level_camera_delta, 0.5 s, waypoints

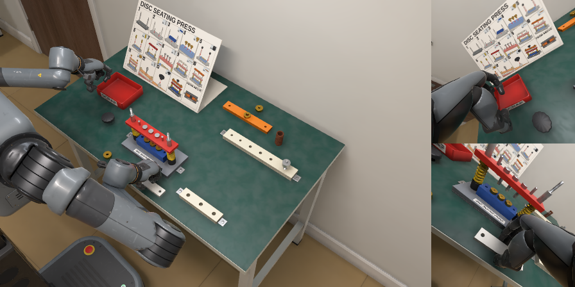R -231 1206 778, 0 100 1, 62 -1 79, 31, tips 16 21 124, 25 68 125, 6 69 125, -13 41 67. L -424 1078 1115, 0 100 0, -48 0 -88, 19, tips 17 -22 108, 26 -70 109, 6 -44 75, -13 -40 67. Base. Camera 1222, 0 79 62, 100 0 0

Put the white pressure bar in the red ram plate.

R501502499500500500481t501513498i499490498m500493499r500500498 L500500500500500500500t500500500i500500500m500500500r500500499 B500500500
